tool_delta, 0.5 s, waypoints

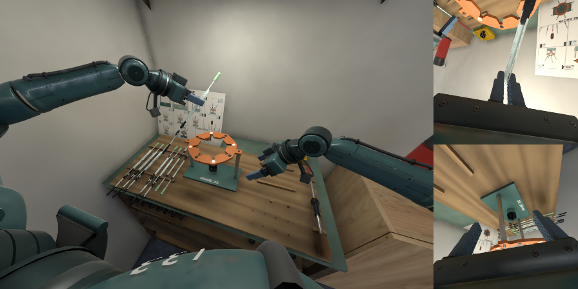R 140 391 343, -48 82 32, -56 0 -83, 95. L -60 209 482, 70 57 44, -53 0 85, 8. Base. Head 19 40. Camera 1326, 0 64 77, 100 0 0

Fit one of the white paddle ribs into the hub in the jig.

R500500500 L397425519542459520492 B500500500 E500500
